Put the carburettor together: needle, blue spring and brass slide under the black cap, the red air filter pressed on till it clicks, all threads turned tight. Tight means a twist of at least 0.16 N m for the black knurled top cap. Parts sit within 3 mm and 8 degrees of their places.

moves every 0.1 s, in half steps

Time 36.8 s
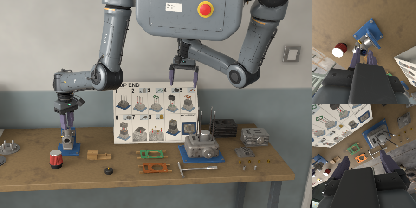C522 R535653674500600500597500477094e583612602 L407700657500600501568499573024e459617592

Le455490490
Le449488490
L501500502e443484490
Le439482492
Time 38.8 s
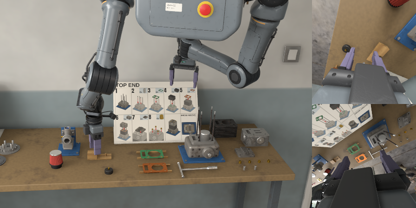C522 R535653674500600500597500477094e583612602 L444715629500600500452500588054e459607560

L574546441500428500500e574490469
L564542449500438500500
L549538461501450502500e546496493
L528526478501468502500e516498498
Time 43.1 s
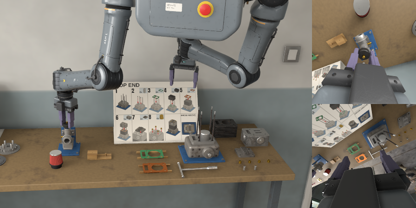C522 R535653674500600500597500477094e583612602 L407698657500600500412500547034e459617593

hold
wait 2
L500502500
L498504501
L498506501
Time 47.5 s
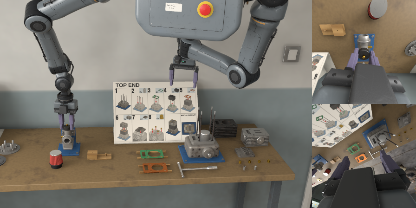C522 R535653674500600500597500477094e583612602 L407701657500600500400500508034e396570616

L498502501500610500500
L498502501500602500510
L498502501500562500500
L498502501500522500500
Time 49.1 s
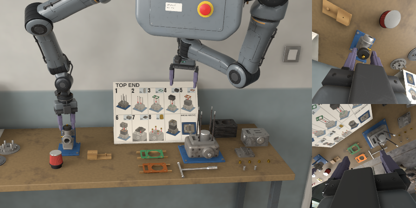C522 R535653674500600500597500477094e583612602 L406701657501600500412501453044e397572612

L500500500500396500500
L500502500498394501500e510526470
L500502500498394501500
L500500500500396500500
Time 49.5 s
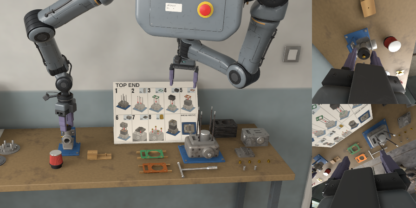C522 R535653674500600500597500477094e583612602 L406702657500600500474500403044e399577606

L500500500500396500500
L500500500500394500500
L500500500500394500500
L500500500498396501500
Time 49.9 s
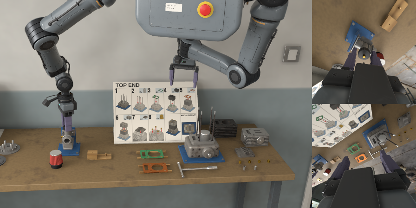C522 R535652674500600500597500477094e583612602 L406701657500600501553500415044e402583600

L500502500498396501500e533540470
L501500502500396500500
L499500498500396500500
L498500501500394500500
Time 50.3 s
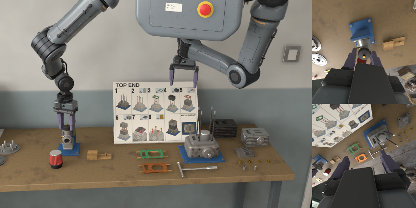C522 R535653674500600500597500477094e583612602 L406701657500600500598500480044e410592593

L501502502500394500500
L503502501500396500500
L502500499500396500500
L500500500498396501500
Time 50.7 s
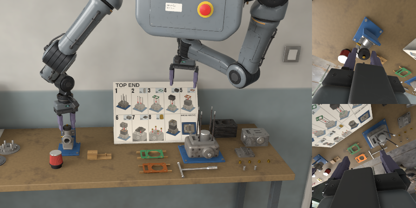C522 R535653674500600500597500477094e583612602 L406701657500600500582499558044e420600589

L500500500498396501500
L500500500501394502500
L500502500501394502500
L500502500500404500500
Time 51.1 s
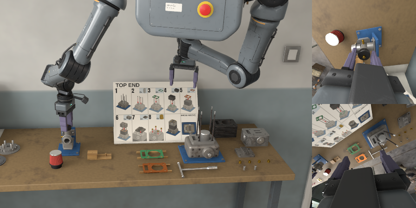C522 R535653673500600500597500477094e583612602 L406702657500600500513500599044e433608588

L501500502500442500500
L500498500500480500500
hold
L498500501500502500460
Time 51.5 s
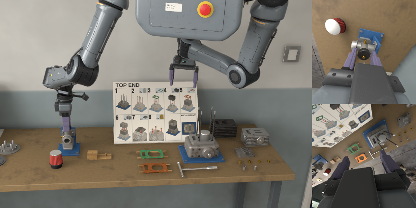C522 R535653674500600500597500477094e583612602 L406701657500600500486500599044e438611589

L500502500500502500460
L500500500500500500460
hold
L500500500500500500490
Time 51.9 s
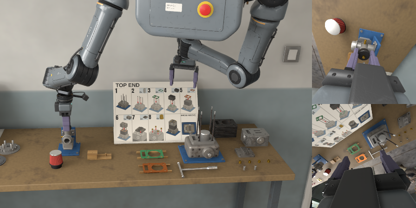C522 R535653674500600500597500477094e583612602 L406702657500600500487500599034e438611589

L500500500500502500490
L500500500500500500490
hold
hold
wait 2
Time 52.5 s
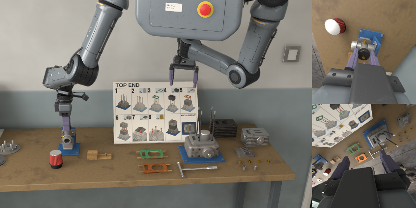C522 R535653674500600500597500477094e583612602 L406702657500600500487500599034e438611589

L500500500501546502500
L501500502501592502500
L500500500500604500500
L500500500500606500500
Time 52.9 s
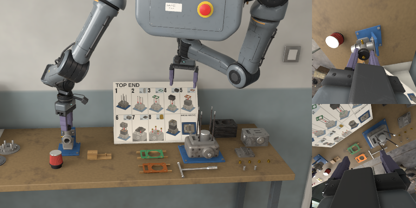C522 R535653674500600500597500477094e583612602 L406702657500600500540500592034e429606588

L500500500500606500500
L500500500500606500500
L499500498500606500500
L499498498500606500500
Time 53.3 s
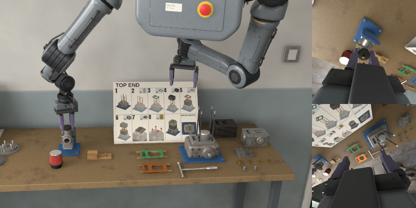C522 R535653674500600500597500477094e583612602 L406702658500600500594500533034e417598591

L499498498500606500500
L499498498500606500500
L497498499500606500500
L497498499500604500500
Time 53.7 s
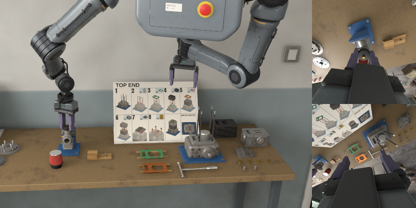C522 R535652674500600500597500477094e583612602 L407702658500600501589500454034e407589595

L497498497500604500500
L497498499499606503500
L496498500499606503500
L496498500500606500500
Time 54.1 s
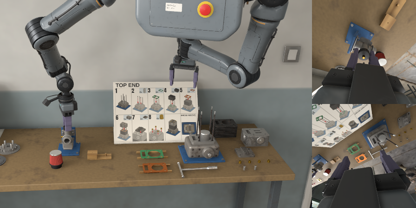C522 R535653674500600500597500477094e583612602 L407702657500600500527500404034e401581602

L496498500501606502500
L496498500501606502500
L496498501500604500500
L496498501501606502500
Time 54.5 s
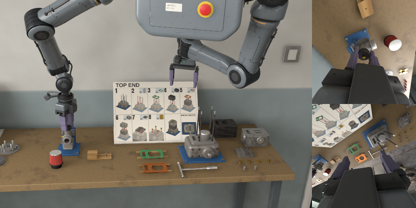C522 R535653674500600500597500477094e583612602 L407702657501600500449500414034e398575609

L496498501501606502500
L496498501500606500500
L497498503500606500500
L497498503502606499500
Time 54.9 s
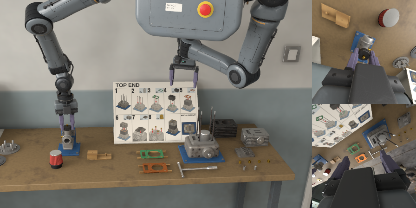C522 R535653674500600500597500477094e583612602 L407702657500600499402500479034e397571615

L497498503502606499500
L497498503500606500500
L499498503500604500500
L499498503502604499500
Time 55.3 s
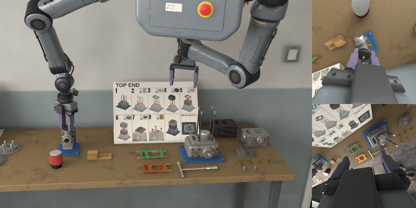C522 R535653674500600500597500477094e583612602 L406702657500600500412500548034e396569618

L499498503500606500500
L501498502500600500500
L501498502500570500500
L501498502500538500500
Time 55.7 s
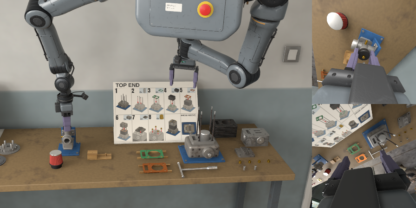C522 R535653674500600500597500477094e583612602 L406702657500600500473500596034e396567621

L501498502500524500500
L500498500500524500500
L500498500500524500500
L501498502499522498500
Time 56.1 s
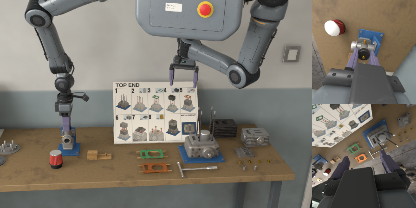C522 R535653674500600500597500477094e583612602 L406702657499600500492500600034e396567622

L503498501499522498500e500492511
L503498501500524500500e503484529
L503498501500522500510e504478539
L500498500500514500500
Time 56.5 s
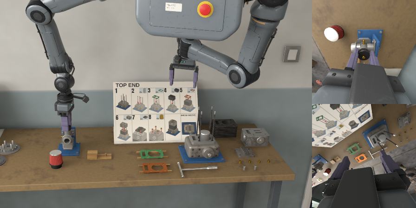C522 R535652674500600500597500477094e583612602 L406702657500600500510500600034e397564627

hold
hold
L500498500
hold
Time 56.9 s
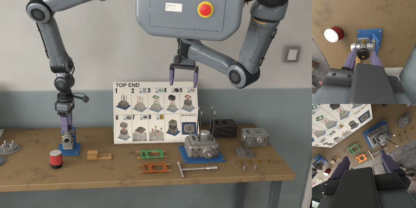C522 R535652674500600500597500477094e583612602 L406702657500600500512500599044e397563628

L500500500500494500500
L500500500500458500500
L500500500500418500500
L499500498500400500500
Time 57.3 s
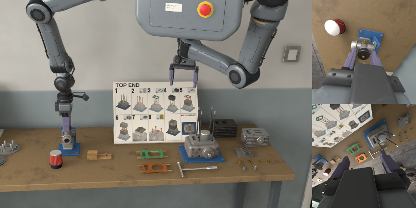C522 R535653674500600500597500477094e583612602 L406701657500600500489500599044e397564627

L500500500500396500500
L500500500500396500500
L500500500500396500500
L500500500500396500500
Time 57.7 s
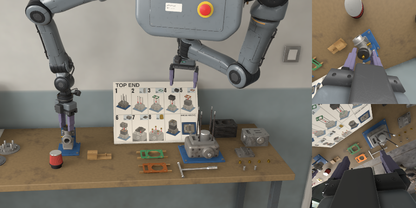C522 R535653674500600500597500477094e583612602 L406701657500600500415500553044e396565625

L500500500500396500500
L500500500500396500500e500504496
L502500499500396500500
L502500499500396500500
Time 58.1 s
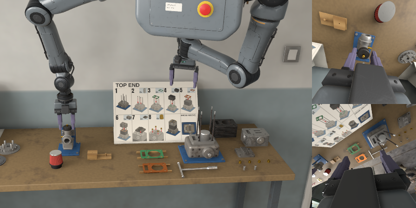C522 R535652674500600500597500477094e583612602 L406701657500600500403500475044e396565623

L499502498500398500500
L498500501500396500500
L500500500500396500500
L500500500500396500500
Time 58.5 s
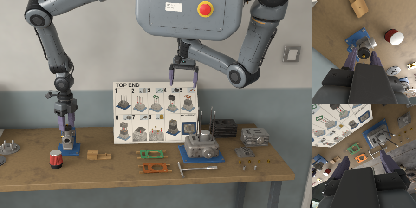C522 R535653674500600500597500477094e583612602 L406702657500600500451500413044e396567621

L500500500500396500500
L500500500500396500500
L500500500500396500500
L500500500498396501500e502506493
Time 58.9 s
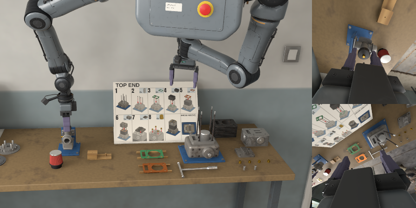C522 R535653674500600500597500477094e583612602 L406702657500600501529501404044e396568618

L500500500500396500500
L499500503500396500500
L499500498499396498500
L501500502500396500500
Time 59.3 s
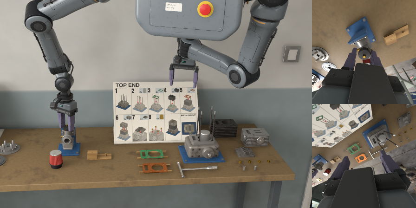C522 R535653674500600500597500477094e583612602 L406702657500600500589500455044e396570615

L500500500500398500500
L502500499500396500500
L499500498500396500500
L500500500500396500500
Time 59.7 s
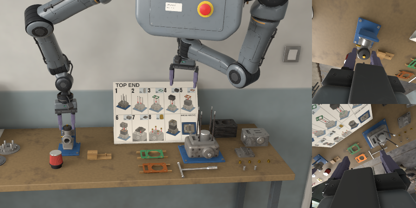C522 R535653674500600500597500477094e583612602 L406701657500600500597500524044e397574610

L500500500500396500500
L500500500500396500500e509520479
L500500500500402500500
L500500500500438500500
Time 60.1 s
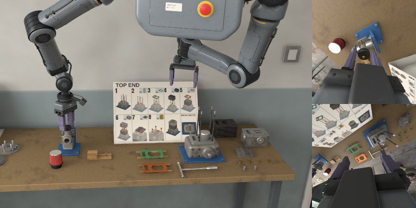C522 R535652674500600500597500477094e583612602 L406701657500600500542500591044e399578605

L500502500500478500500
hold
L500500500500500500460
L502500499500500500460
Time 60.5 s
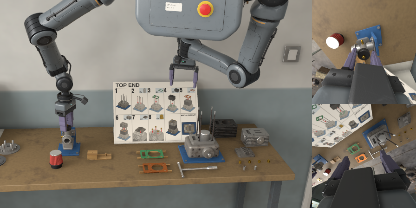C522 R535653674500600500597500477094e583612602 L406702657500600500533500594044e400579604

L500500500500500500460
hold
L500500500500502500465
hold
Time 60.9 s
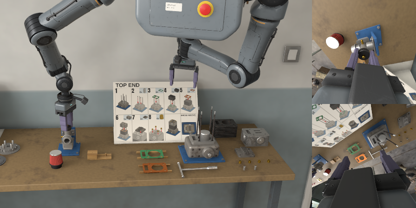C522 R535653674500600500597500477094e583612602 L406702657500600500534500594034e400579604

L500500500500500500500
hold
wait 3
L500500500500546500500
L500500500500590500500
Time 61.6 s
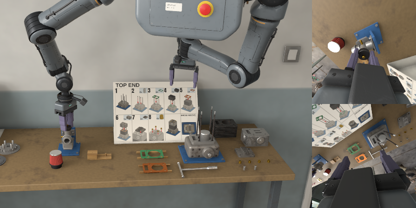C522 R535652674500600500597500477094e583612602 L406702657500600500555500583034e399578605

L500500500500604500500
L499500498500606500500
L499500498500606500500
L499500498500604500500
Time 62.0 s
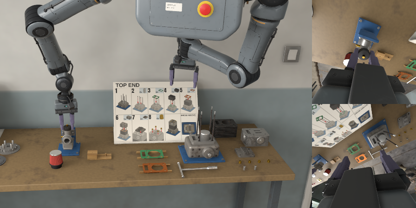C522 R535653674500600500597500477094e583612602 L407702658500600500599500517034e397574611

L499500498500604500500
L499500498500606500500
L497498499500606500500
L497498499500606500500
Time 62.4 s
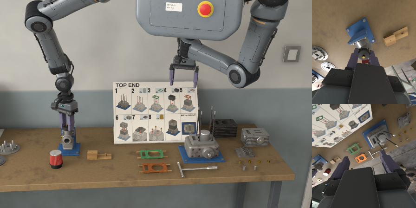C522 R535653674500600500597500477094e583612602 L407702657500600500580500440034e396570615

L497498499500606500500
L497498499500604500500
L496498500498604501500
L496498500500606500500
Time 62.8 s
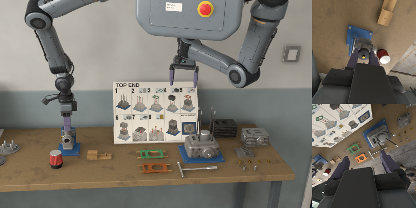C522 R535652674500600500597500477094e583612602 L407702657501600500511500401034e396568619

L496498500500606500500
L496498500501606502500
L496498501501604502500
L496498501501606502500
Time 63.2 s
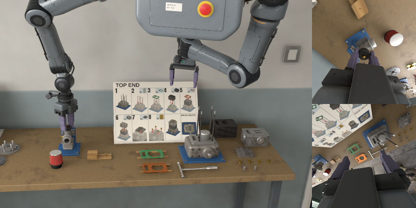C522 R535653674500600500597500477094e583612602 L407702657501600500435500424034e396567621

L496498501501606502500
L496498501500606500500
L496498501500606500500
L497498503503606501500
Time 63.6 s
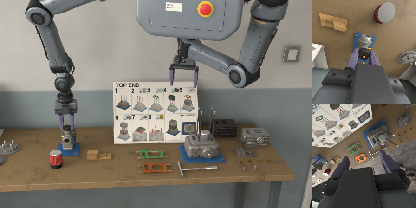C522 R535653674500600500597500477094e583612602 L407702657500600500400500496033e396565624

L497498503502606499500
L499498503500606500500
L499498503500604500500
L499498503500604500500
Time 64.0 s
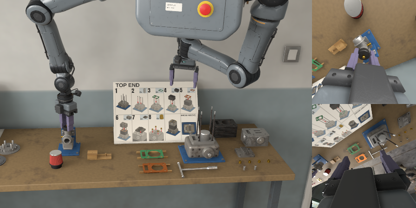C522 R535653673500600500597500477094e583612602 L406702657500600500428500570033e397564626

L499498503500606500500
L501498502500602500500
L501498502500580500500
L500498500500552500500
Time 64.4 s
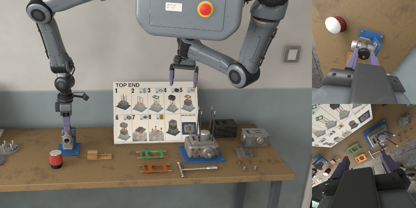C522 R535653674500600500597500477094e583612602 L406702657499600500486500599034e397564627

L500498500500528500500
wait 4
L500498500
L501496502
hold
hold
L501496502500504500514
hold
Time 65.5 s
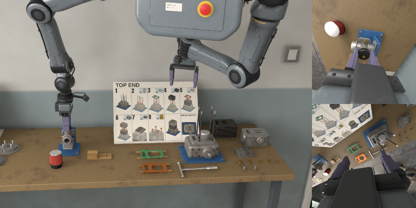C522 R535653673500600500597500477094e583612602 L406702657499600500493500600034e397563627

hold
hold
hold
hold
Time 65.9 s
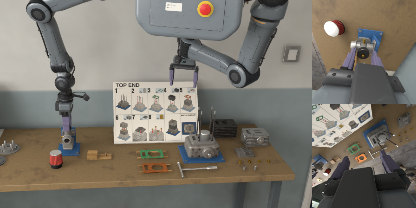C522 R535652674500600500597500477094e583612602 L407701658500600500494500600048e397563628

hold
hold
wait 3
L499502498
hold
